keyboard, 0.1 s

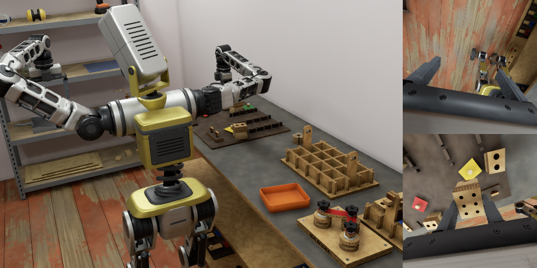R 77 658 1930, 0 100 1, 21 1 -98, 47. L -597 492 1512, 0 100 0, 92 0 40, 110. Base. Camera 1713, -2 41 91, 100 6 0

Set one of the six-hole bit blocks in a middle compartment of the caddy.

R> d24 r2 s8 e3 x10
